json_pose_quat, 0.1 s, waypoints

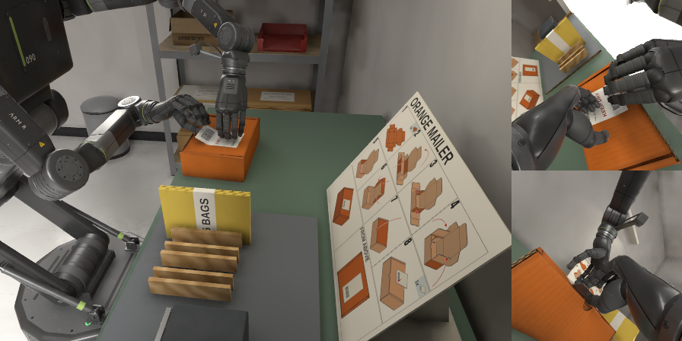R 477 -8 919, 80 -42 -42, 49 6 87, 19, tips 19 27 125, 20 60 125, 4 61 125, -13 60 121, -27 61 109. L 537 7 911, -4 24 -97, 1 97 23, 48, tips 15 -14 124, 21 -77 125, 4 -76 125, -13 -80 121, -27 -82 109. Base. Camera 702 -861 1370, -8 82 -56, 99 10 1
{"right": {"position": [0.477, -0.008, 0.919], "rotation": [0.494, 0.655, 0.533, 0.208], "gripper": 0.019, "thumb": [0.019, 0.027, 0.125], "index": [0.020, 0.060, 0.125], "middle": [0.004, 0.061, 0.125], "ring": [-0.013, 0.060, 0.121], "little": [-0.027, 0.061, 0.109]}, "left": {"position": [0.537, 0.007, 0.911], "rotation": [0.018, -0.003, -0.993, -0.118], "gripper": 0.048, "thumb": [0.015, -0.014, 0.124], "index": [0.021, -0.077, 0.125], "middle": [0.004, -0.076, 0.125], "ring": [-0.013, -0.080, 0.121], "little": [-0.027, -0.082, 0.109]}, "base": [0.000, 0.000, 0.000]}

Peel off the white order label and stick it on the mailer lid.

{"right": {"position": [0.459, -0.004, 0.923], "rotation": [0.492, 0.655, 0.534, 0.209], "gripper": 0.024, "thumb": [0.010, 0.026, 0.122], "index": [0.021, 0.065, 0.125], "middle": [0.004, 0.065, 0.125], "ring": [-0.013, 0.066, 0.121], "little": [-0.027, 0.068, 0.109]}, "left": {"position": [0.538, 0.011, 0.900], "rotation": [0.020, 0.004, -0.991, -0.130], "gripper": 0.058, "index": [0.020, -0.088, 0.126], "middle": [0.003, -0.086, 0.128], "ring": [-0.013, -0.081, 0.121]}}
